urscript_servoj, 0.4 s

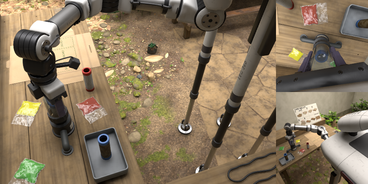R joints 16 100 -84 76 -82 98 -150, 792 232 917, 0 0 -100, -51 86 0, 52. Torso joints 539. Camera 659 751 1517, -14 -65 -75, -98 21 0
servoj([0.2785, 1.7406, -1.4638, 1.3262, -1.4268, 1.7121, -2.6140])
rq_move(135)
set_torso([0.539])

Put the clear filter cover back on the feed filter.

servoj([0.2869, 1.7239, -1.4757, 1.3426, -1.4390, 1.6948, -2.6095])
rq_move(165)
